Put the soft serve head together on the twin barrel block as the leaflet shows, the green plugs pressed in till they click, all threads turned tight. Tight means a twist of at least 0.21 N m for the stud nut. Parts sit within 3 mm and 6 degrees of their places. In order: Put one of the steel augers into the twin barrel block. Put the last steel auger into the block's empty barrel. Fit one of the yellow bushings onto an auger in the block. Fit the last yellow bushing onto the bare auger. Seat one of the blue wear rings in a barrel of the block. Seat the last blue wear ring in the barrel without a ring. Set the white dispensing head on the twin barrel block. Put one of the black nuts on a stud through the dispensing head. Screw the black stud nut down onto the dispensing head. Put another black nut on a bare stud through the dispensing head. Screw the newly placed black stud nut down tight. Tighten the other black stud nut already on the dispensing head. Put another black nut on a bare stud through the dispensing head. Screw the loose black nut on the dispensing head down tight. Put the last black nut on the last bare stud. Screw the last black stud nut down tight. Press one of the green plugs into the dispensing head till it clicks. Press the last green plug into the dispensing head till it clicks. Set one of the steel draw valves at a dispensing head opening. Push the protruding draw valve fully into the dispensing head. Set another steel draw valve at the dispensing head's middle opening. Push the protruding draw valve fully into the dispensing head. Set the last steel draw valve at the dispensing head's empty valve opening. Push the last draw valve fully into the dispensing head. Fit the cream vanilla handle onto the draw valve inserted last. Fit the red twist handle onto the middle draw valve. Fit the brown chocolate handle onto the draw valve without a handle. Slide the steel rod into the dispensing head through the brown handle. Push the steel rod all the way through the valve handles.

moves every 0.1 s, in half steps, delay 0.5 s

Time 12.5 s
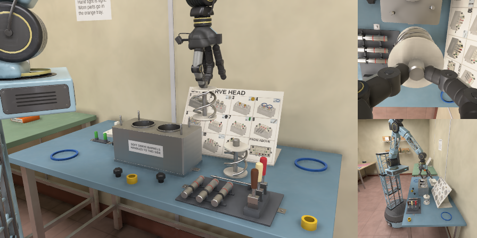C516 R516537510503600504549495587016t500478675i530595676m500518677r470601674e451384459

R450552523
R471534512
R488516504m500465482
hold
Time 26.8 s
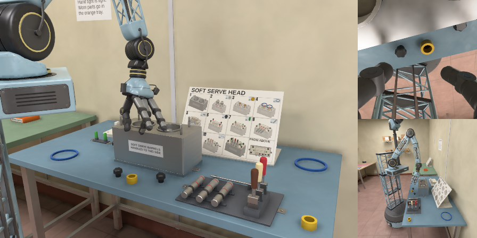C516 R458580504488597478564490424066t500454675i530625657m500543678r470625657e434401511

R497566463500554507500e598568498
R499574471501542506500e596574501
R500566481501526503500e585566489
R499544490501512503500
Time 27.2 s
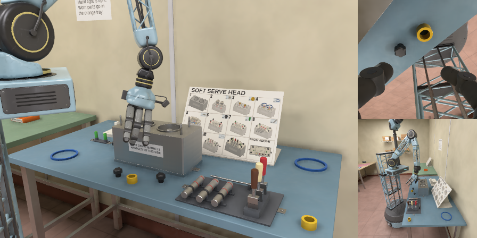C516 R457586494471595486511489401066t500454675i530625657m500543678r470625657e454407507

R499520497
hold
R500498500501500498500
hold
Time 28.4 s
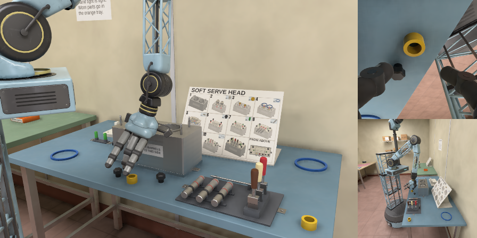C516 R456604488464593497479489403062t500456676i530625657m500541678r470625657e478424505

Rt500501500i500501500m500498500r500500501
Rt500509497i500496503m500483494r500496503
Rt500519494i500494505m500469488r500493506
Rt500528489i500491507m500459480r500492507
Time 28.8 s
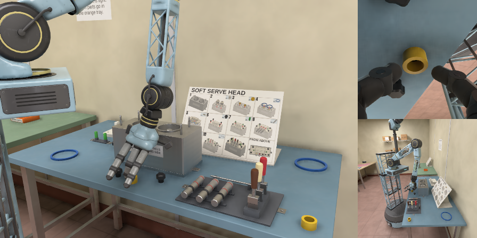C516 R457615487464593497479488403034t500470676i530625657m500527678r470625657e489436503

Ri500494505m500460481r500494504
Rt500526490i500496503m500462482r500495504
R500486500t500522492i500498502m500466486r500494504
R500464500t500516495i500496503m500474491r500492505
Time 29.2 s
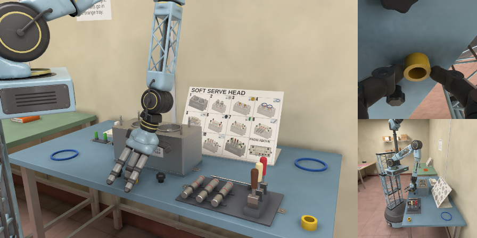C516 R457617487464593497479489403032t500471675i530621660m500526677r470621661e491438503

R500442500500498500500t500511497i500495503m500483494r500492505
R499430502500496500500t500510498i500497502m500484495r500494504
R501418506500490500500t500513496m500480493r500496502
R501406510500484500500t500515495i500499500m500477491r500499500
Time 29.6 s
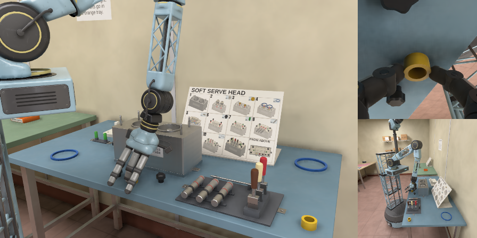C516 R457616487464593497479489403031t500472675i530611669m500525677r470611668e490437502

R500408514497478501500t500519494i500501499m500472489
R502426520497470501500t500521493i500501499m500469488r500498501
R501450524499464502500t500523492i500497502m500467486r500496502
R503470525499460502500t500522492
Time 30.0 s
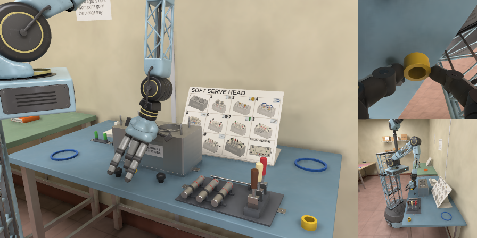C516 R457602488465593496482489402032t500471676i530607671m500526678r470602674e477423505

R503480525497460501500t500521492
R503482525498462499500i500499500m500468487r500498501
R500482526500464500500
R501482524500462500500
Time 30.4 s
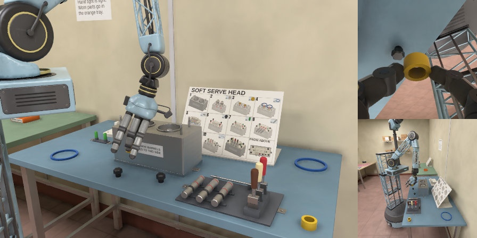C516 R457587492466594490501489401031t500472675i530606671m500526677r470600674e455410509

R503482525500462500500t500520493i500497501m500469487r500499500
R501482524500462500500
R502482523500464500500i500495502r500498500
R501482524500464500500i500495502r500498501
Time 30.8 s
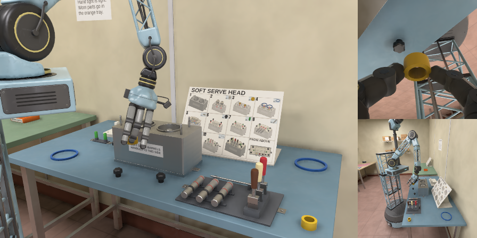C516 R457583497470593480528489405031t500472675i530602673m500526677r470598675e445407514

R501482524500462500500
R500482523498462499500
R502482523498464499500
R501482524500464500500
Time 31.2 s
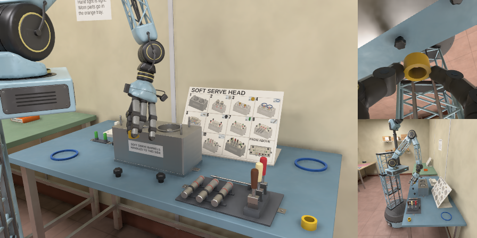C516 R458579501477594473553489416031t500472675i530599675m500526677r470596676e436405516

R501484524500462500500t500518494i500499501m500472489
R500486523500462500500t500520493m500469488
R500490523500462500500i500499500m500469487
R500494523500462500500
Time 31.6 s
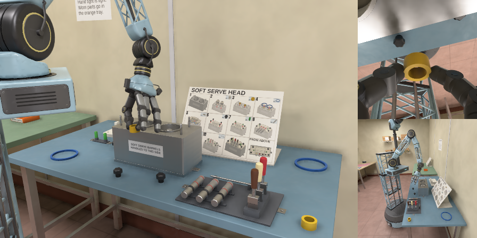C516 R459575506485593468573489433031t500472675i530595676m500526677r470595677e428403517

R501496522500464500500
R501498524500464500500
R502498523500464500500
R502498523500462500500
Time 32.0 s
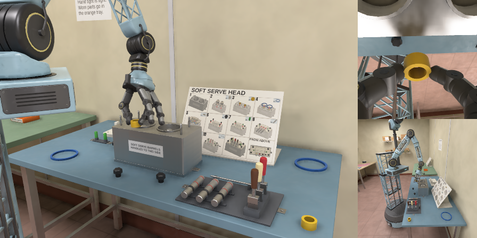C516 R459572511494594465589489455031t500472675i530594677m500526677r470595677e421401516

R501496522501462498500
R501496522501464498500
R501498522500464500500
R501498522500464500500
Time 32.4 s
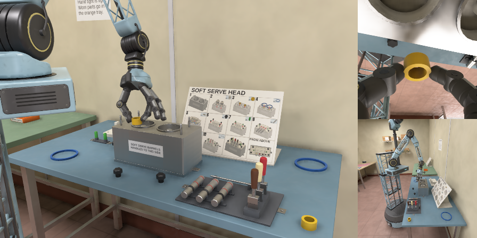C516 R459572516503594465597490480031t500472675i530594676m500526677r470595677e417401517

R501500522500462500500
R501498522500462500500
R502498523500464500500
R502498523500464500500
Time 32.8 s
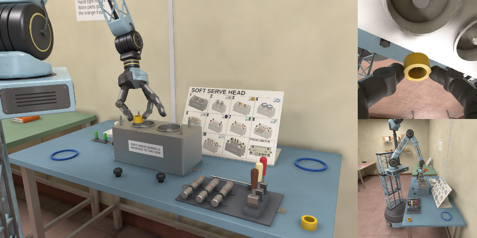C516 R460571520511594467599489503031t500472675i530594676m500526677r470595677e413401517

R501500522501462498500
R501500522501462498500
R501500522500464500500
R502500520500464500500
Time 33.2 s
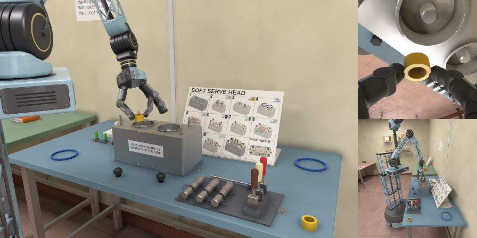C516 R460571526520594471594490533031t500472675i530594676m500526677r470595677e409400517

R502500520502464501500
R500502519502462501500
R502504520500464500500
R503508521500464500500
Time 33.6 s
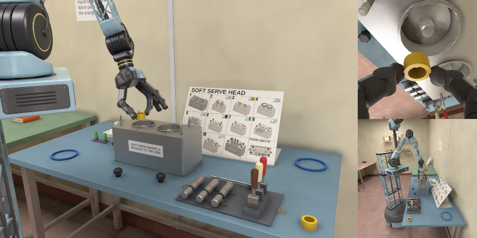C516 R460571530527594478581490557031t500472675i530594676m500526677r470595677e406400517

R502512520500468500500
R501516513500476500500
R500516507500484500500
hold
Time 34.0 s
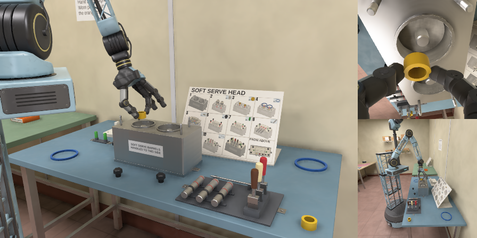C516 R461571535532594486563490577031t500472675i530594676m500526677r470595677e404400517

Rt500515495i500499501m500477492r500499500
Rt500509497i500498501m500485496r500498501
Ri500499501m500486496r500499500
R500508500
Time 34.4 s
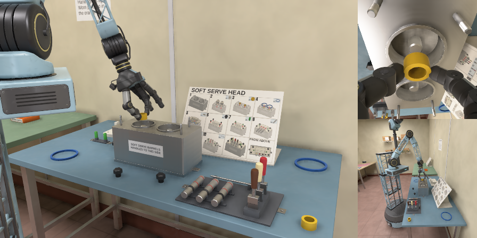C516 R461574538533594492548490587031t500472675i530594676m500526677r470595677e402402520

R501524498i500501500r500501499
R501532498499502502500
R501532498
R501526498t500511497i500501499m500483495
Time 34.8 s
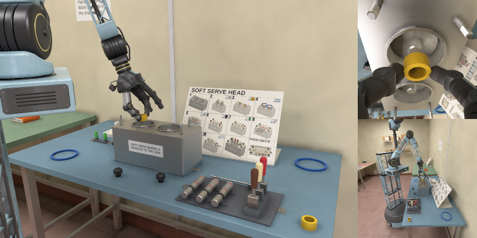C516 R461575538534594492548490587032t500471675i530593677m500526678r470593677e402402520

R498524499t500510497m500485495
R500518500
hold
R499504497t500511497m500480494r500501500
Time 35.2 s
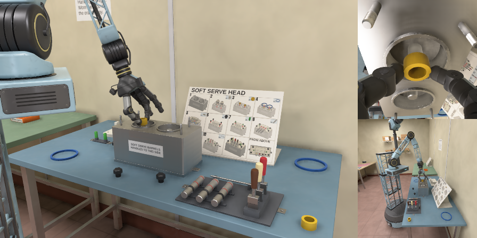C516 R461580538533594491549491587032t500471675i530594677m500526678r470594676e402407525

Rt500513496m500476492
Rt500516495m500472490
Rt500508498m500485496
Rt500499500m500500501
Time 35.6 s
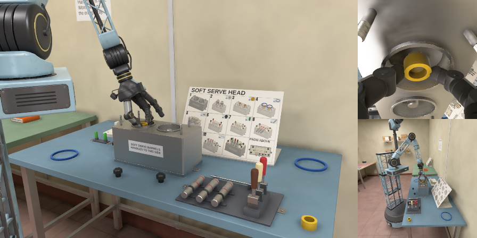C516 R462584538533594491549491587032t500472675i530595676m500527678r470594676e402410528

R498500499m500501500
Rt500498500
Rm500499499
Rt500497500m500500499
R499498497t500493500i500502499m500504499r500501499
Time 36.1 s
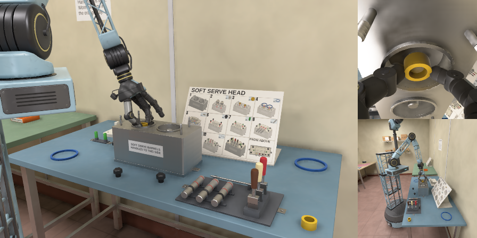C516 R461584538532594491548491587032t500473675i530595676m500527678r470595676e403410528

R499496497t500486501i500515492m500508499r500515492
R498492499t500480501i500520489m500513499r500517491
R497490498t500475501i500519488m500517500r500516490
R499480494t500475501i500514490m500517500r500516489
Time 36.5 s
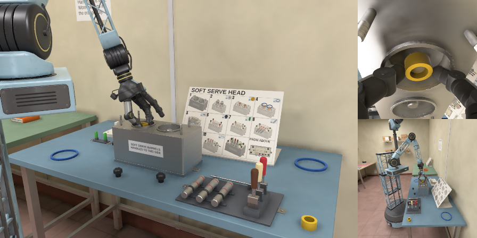C516 R462584538533594491548491587034t500472675i530595676m500530679r470595676e402410528

R501460491t500475501i500510492m500517501r500513490
R516448475501500503500t500475501i500507494m500514501
R539454453t500480500m500500501
R564466436502500504500t500503501m500494501
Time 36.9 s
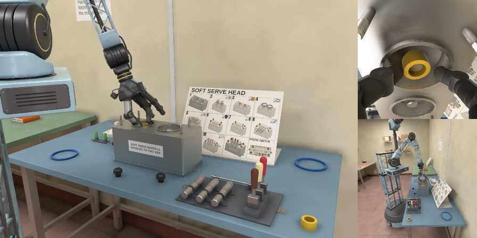C516 R462582538533594492548491587045t500466674i530611668m500535677r470609669e402409527

R575474426501500506500t500512501m500492501r500501499
R577478423503500507500t500513500m500495500
R577482423503500507500e576478451
R571486429501500506500t500504500e568484453
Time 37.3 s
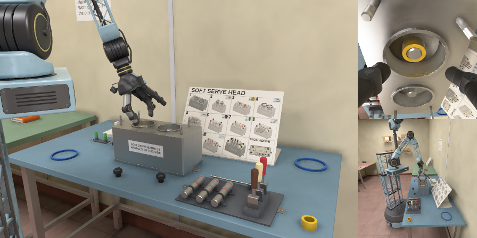C516 R462576537532594492548491587081t500446675i530622659m500551677r470623659e405403520

R565486434e563486452
R563488438502502504500e561488448
R561490441502502504500t500501500e560490450
R558494445502500504500e560494450
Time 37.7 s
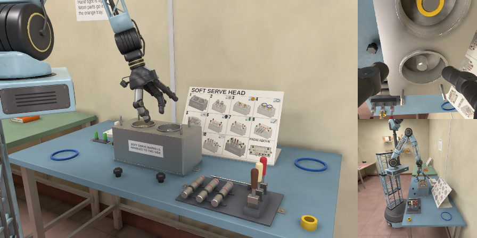C516 R479569521528596494548491587070t500451676i530624657m500544678r470624657e423395507

R557498444501500506500e560496450
R554502444501500506500e560500453
R556504445502500504500e560502453
R556506445502500504500e559504452
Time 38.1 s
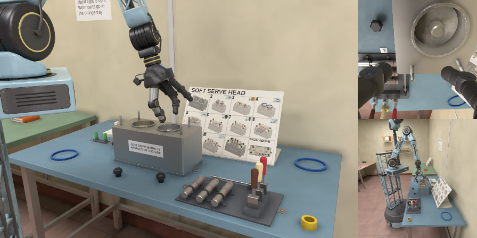C516 R492567508525597495549491587067t500454676i530624657m500544678r470624657e436392497

R557508444502500504500e561508448
R558510442502500504500e559510447
R562510440502500504500e560512446
R564512436502500504500e559514443
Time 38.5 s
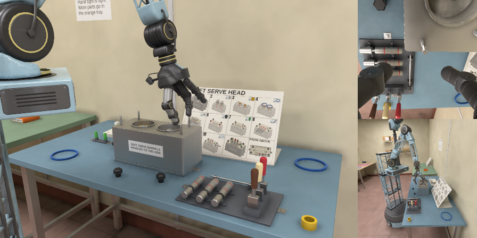C516 R504567496522597496549492587066t500454676i530624657m500544678r470624657e449392487

R566512433502500504500e558518442
R571514429501500506500e557522444
R575512426503500507500e557524439
R578514424504500505500
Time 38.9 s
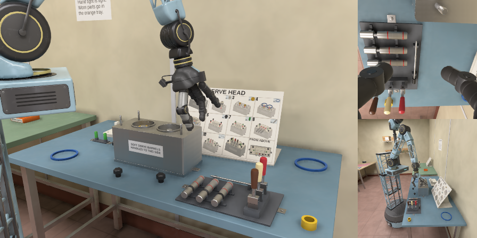C516 R516569485519598498549492587066t500454676i530624657m500544678r470624657e461394476

R581514421504500505500
R579514420502500504500
R579514420502500504500
R581516421502500504500
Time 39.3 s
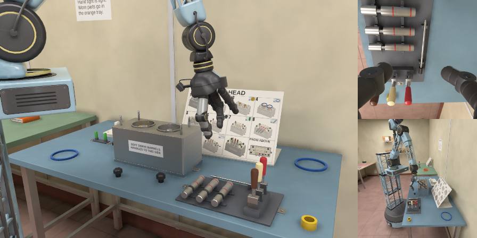C516 R530571471516599499549493587066t500454676i530624657m500544678r470624657e473398464

R581518421503500507500
R576532425
R570550430502500504500
R564566436502500504500
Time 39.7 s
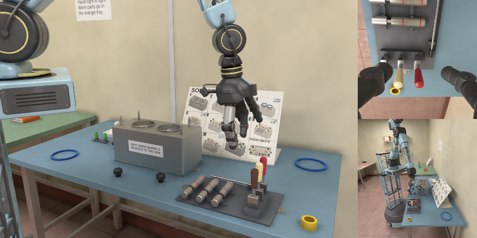C516 R547574455512599501549493587066t500454676i530624657m500544678r470624657e485405450

R563570438502500504500
R560570438
R558566442502500501500e549580463
R550558451502500501500
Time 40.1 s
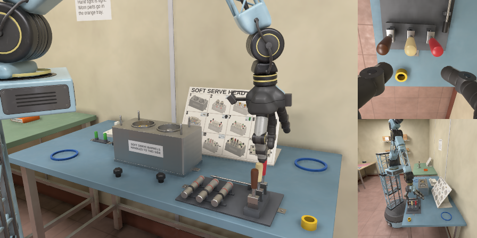C516 R563580439507600502549494587066t500454676i530624657m500544678r470624657e496416437

R540544463502500501500
R522524476
R508510491
hold
